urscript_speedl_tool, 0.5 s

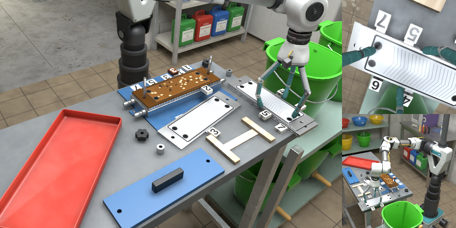R 368 559 753, 4 100 -8, -48 9 88, 102, tips 0 -56 199, 49 28 199, -50 31 199. Base. Camera 587, 4 63 77, 100 -7 0

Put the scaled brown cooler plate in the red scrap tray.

speedl(in_tool([0.061, 0.033, -0.089, -0.02, 0.02, 0.30]), a=5)
rq_move(109)
set_thumb([0.000, 0.000, 0.000])
set_index([0.000, 0.000, 0.000])
set_middle([0.000, -0.002, 0.000])
set_base([0.000, 0.000, 0.000])
